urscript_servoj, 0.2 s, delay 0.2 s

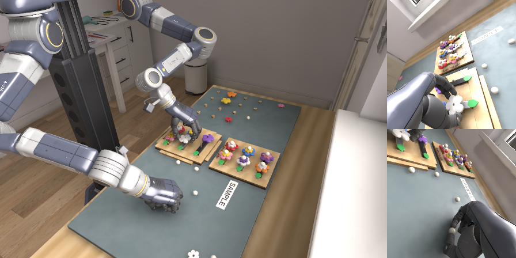R joints 70 58 -97 79 84 -48 -43, 503 -279 11, 0 0 -100, 71 71 0, 3, tips 18 33 106, 19 59 107, 7 43 72, -10 41 64, -21 39 58. L joints 3 65 -101 93 30 -96 114, 424 -29 60, 0 0 -100, -95 -31 0, 34, tips 15 -21 124, 24 -70 125, 6 -71 125, -10 -42 59, -22 -41 53. Torso joints 569. Base. Camera 798 -617 614, -40 69 -60, 88 48 -3
servoj([1.2264, 1.0041, -1.6933, 1.3730, 1.4620, -0.8320, -0.7517]) # right
rq_move(248) # right
set_thumb([0.018, 0.033, 0.106]) # right
set_index([0.019, 0.059, 0.107]) # right
set_middle([0.007, 0.043, 0.072]) # right
set_ring([-0.010, 0.041, 0.064]) # right
set_little([-0.021, 0.039, 0.058]) # right
servoj([0.0600, 1.1294, -1.7680, 1.6309, 0.5205, -1.6804, 1.9815]) # left
rq_move(163) # left
set_thumb([0.015, -0.021, 0.124]) # left
set_index([0.024, -0.070, 0.125]) # left
set_middle([0.006, -0.071, 0.125]) # left
set_ring([-0.010, -0.042, 0.059]) # left
set_little([-0.022, -0.041, 0.053]) # left
set_torso([0.569])
set_base([0.000, 0.000, 0.0000])

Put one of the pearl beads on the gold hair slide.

servoj([1.2267, 1.0074, -1.6929, 1.3760, 1.4604, -0.8366, -0.7473]) # right
rq_move(255) # right
set_thumb([0.018, 0.037, 0.104]) # right
set_index([0.019, 0.053, 0.105]) # right
set_middle([0.007, 0.043, 0.068]) # right
set_ring([-0.010, 0.041, 0.060]) # right
set_little([-0.020, 0.040, 0.055]) # right
servoj([0.0586, 1.1065, -1.7850, 1.6071, 0.4982, -1.6573, 1.9874]) # left
rq_move(204) # left
set_thumb([0.015, -0.025, 0.124]) # left
set_index([0.024, -0.069, 0.125]) # left
set_middle([0.006, -0.070, 0.125]) # left
set_little([-0.021, -0.041, 0.053]) # left
